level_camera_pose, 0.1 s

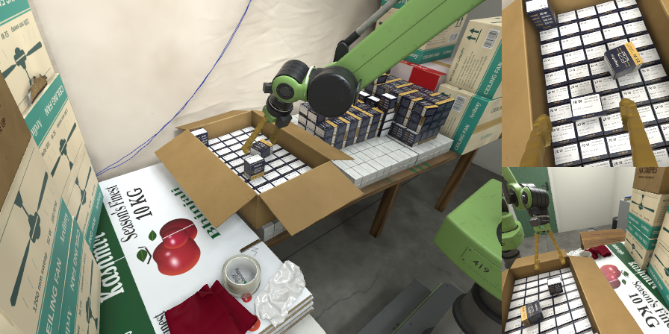R 34 480 771, -25 90 36, 83 1 56, 86. Camera 1359, 1 59 81, 100 -1 0
R508620443475590536583501556086

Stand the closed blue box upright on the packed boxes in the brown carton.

R511610439475590536583500556090
